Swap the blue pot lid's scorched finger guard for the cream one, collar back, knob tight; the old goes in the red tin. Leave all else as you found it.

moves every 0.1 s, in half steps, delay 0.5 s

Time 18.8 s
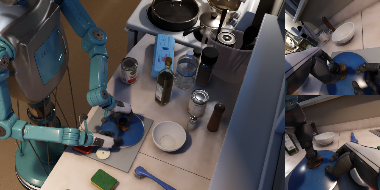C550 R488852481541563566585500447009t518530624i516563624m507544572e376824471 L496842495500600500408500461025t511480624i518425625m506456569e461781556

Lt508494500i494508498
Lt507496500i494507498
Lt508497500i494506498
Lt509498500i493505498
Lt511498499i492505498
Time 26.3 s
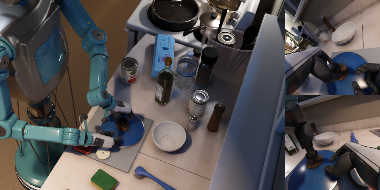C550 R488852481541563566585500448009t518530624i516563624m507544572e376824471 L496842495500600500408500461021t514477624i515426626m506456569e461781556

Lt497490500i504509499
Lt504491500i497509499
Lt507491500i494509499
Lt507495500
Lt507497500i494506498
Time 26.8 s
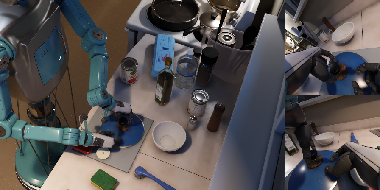C550 R488852481541563566585500447009t518530624i516563624m507544572e376824471 L496842495500600500408500461017t496475624i532430626m506456569e461781556

Lt508498500i493505498
Lt510498500i492504498
Lt511497499i491505498
Lt512497499i491505498
Lt512495499i491507498
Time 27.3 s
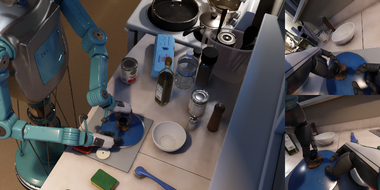C550 R488852481541563566585500448009t518530624i516563624m507544572e376824471 L496841495500600500408500461007t497468624i533436626m506456569e461781556

Lt511494498i492508498
Lt509493498i494509498
Lt504501499i496501499
Lt501504499i498498499
Lt499504500i500497500
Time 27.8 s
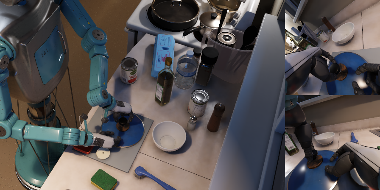C550 R488852481541563566585500448009t518530624i516563624m507544572e376824471 L496841495500600500408500461017t506475625i523429626m506456569e461781556

Lt495503500i506499500
Lt487498500i513503500
Lt482493500i517508500
Lt484490500i514510500
Lt493490500i507510500
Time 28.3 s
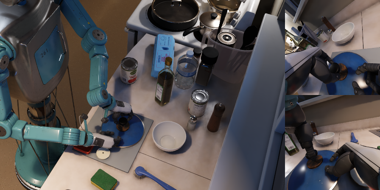C550 R488852481541563566585500448009t518530624i516563624m507544572e376824471 L496842495500600500408500461023t514478624i515425625m506456569e461781556

Lt502490500i499509499
Lt507490500i495510498
Lt508494500i494508498
Lt507496500i494507498
Lt508497500i494506498
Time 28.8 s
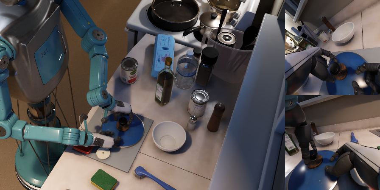C550 R488852481541563566585500447009t518530624i516563624m507544572e376824471 L496842495500600500408500461015t494474624i534432626m506456569e461781556

Lt509498500i492505498
Lt511498499i491505498
Lt512497499i490505498
Lt512496499i491506498
Lt512494499i492508498
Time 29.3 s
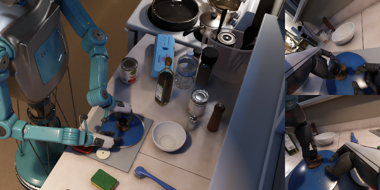C550 R488852481541563566585500448009t518530624i516563624m507544572e376824471 L496842495500600500408500461008t497469624i533435626m506456569e461781556

Lt510493498i493509498
Lt505501499i495502499
Lt503503499i498499499
Lt501504500i500498500
Lt497503500i503499500
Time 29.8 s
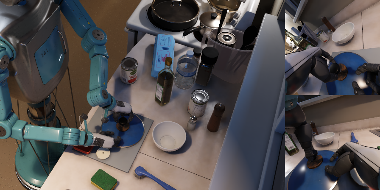C550 R488852481541563566585500448009t518530624i516563624m507544572e376824471 L496842495500600500408500461018t508475625i521428626m506456569e461781556

Lt490500500i510501500
Lt483495500i516506500
Lt482491500i516510500
Lt489490500i510510500
Lt498490500i502509499
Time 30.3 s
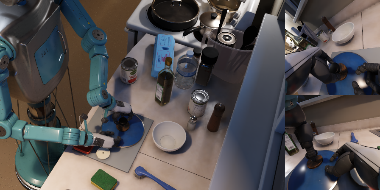C550 R488852481541563566585500448009t518530624i516563624m507544572e376824471 L496842495500600500408500461024t514479624i515425626m506456569e461781556

Lt505490500i496509498
Lt508491500i494509498
Lt507496500i494507498
Lt508497500i494506498
Lt509498500i493505498
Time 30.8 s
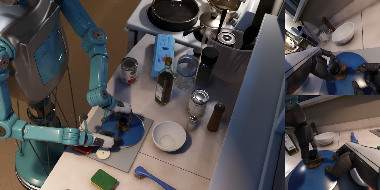C550 R488852481541563566585500447009t518530624i516563624m507544572e376824471 L496842495500600500408500461012t494472624i535434626m506456569e461781556

Lt510498500i492505498
Lt512497499i491505498
Lt512497499i490506498
Lt512495499i491507498
Lt511494498i492508498
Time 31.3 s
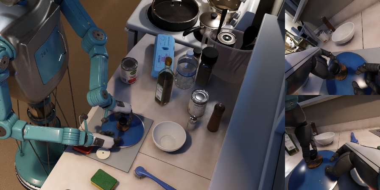C550 R488852481541563566585500448009t518530624i516563624m507544572e376824471 L496842495500600500408500461009t497469624i532434625m506456569e461781556

Lt509493498i495509498
Lt504502499i497501499
Lt501504500i499498500
Lt499504500i501498500
Lt493502500i507500500
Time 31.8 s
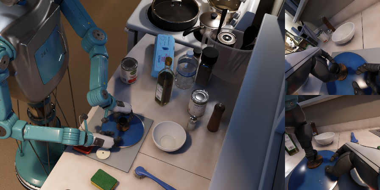C550 R488852481541563566585500448009t518530624i516563624m507544572e376824471 L496842495500600500408500461019t509476625i519428626m506456569e461781556

Lt485497500i514504500
Lt482492500i518509500
Lt486490499i513510499
Lt495490499i505509499
Lt503491500i498509499
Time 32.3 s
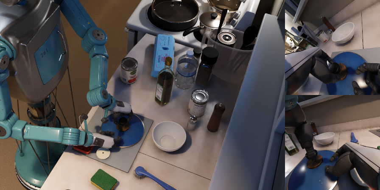C550 R488852481541563566585500448009t518530624i516563624m507544572e376824471 L496842495500600500408500461025t513480624i516424626m506456569e461781556

Lt506491500i494509498
Lt507495501i494508499
Lt507496500i494506498
Lt509497500i494505498
Lt510498500i493505498
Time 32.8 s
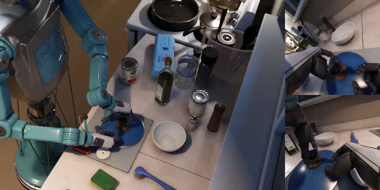C550 R488852481541563566585500448009t518530624i516563624m507544572e376824471 L496842495500600500408500461009t494470624i535435625m506456569e461781556

Lt511498499i491505498
Lt512497499i490505498
Lt512496499i490506498
Lt512494499i492508498
Lt510493498i494509498
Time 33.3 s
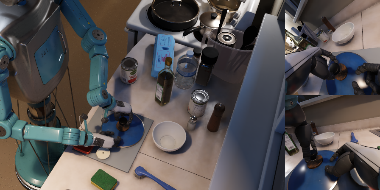C550 R488852481541562566585500448009t518530624i516563624m507544572e376824471 L496841495500600500408500461010t498470624i531434625m506456569e461781556

Lt505501499i496501499
Lt502503499i498499499
Lt500504500i499498500
Lt496503500i504499500
Lt488500500i511502500
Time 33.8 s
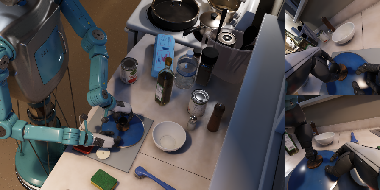C550 R488852481541563566585500448009t518530624i516563624m507544572e376824471 L496841495500600500408500461019t511476625i518428626m506456569e461781556

Lt482494500i517507500
Lt483491500i516510500
Lt491490500i509510500
Lt500490500i500509499
Lt506490500i495509498
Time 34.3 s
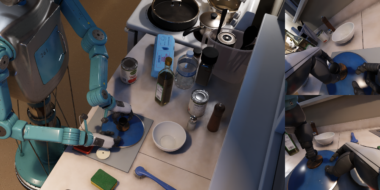C550 R488852481541563566585500448009t518530624i516563624m507544572e376824471 L496842495500600500408500461025t512480624i517424625m506456569e461781556

Lt507491500i494509498
Lt507496500i494507498
Lt508497500i494506498
Lt510498500i493505498
Lt511498499i492505498
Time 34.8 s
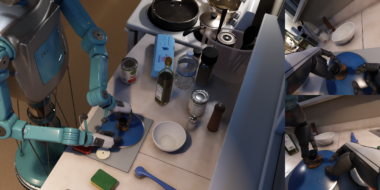C550 R488852481541563566585500448009t518530624i516563624m507544572e376824471 L496842495500600500408500461008t495469624i534435625m506456569e461781556

Lt512497499i491505498
Lt512496499i490506498
Lt512495499i491507498
Lt511494498i493509498
Li495510498
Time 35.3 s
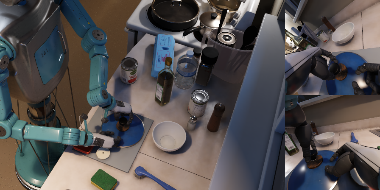C550 R488852481541563566585500448009t518530624i516563624m507544572e376824471 L496842495500600500408500461011t499471624i530433625m506456569e461781556

Lt504495499i498507499
Lt501501499i499501499
Lt500504500i500498500
Lt500504500
hold
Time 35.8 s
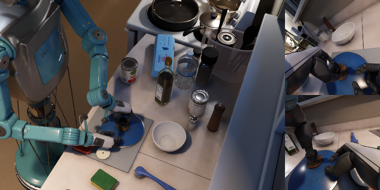C550 R488852481541563566585500448009t518530624i516563624m507544572e376824471 L496842495500600500408500461020t512476624i517427626m506456569e461781556

hold
hold
hold
Lt501500500m500501503
Lt501501500m500501505
